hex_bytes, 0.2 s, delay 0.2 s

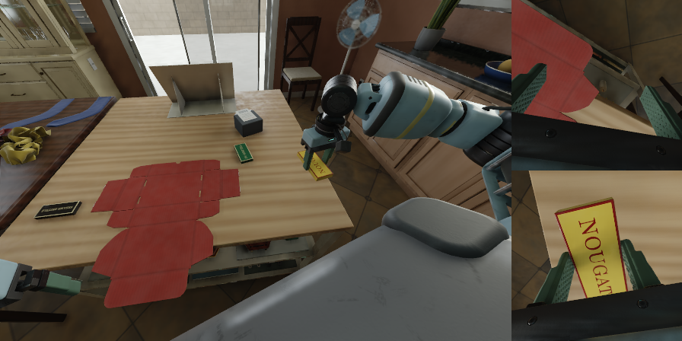R 186 377 371, 1 100 -1, -95 1 -33, 55. L -384 369 22, 1 100 0, -90 1 -44, 110. Base. Head -24 48. Camera 550, 0 74 67, 100 0 0

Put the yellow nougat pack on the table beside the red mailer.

80080080080080080086E8008008008008008000008A5978786800800
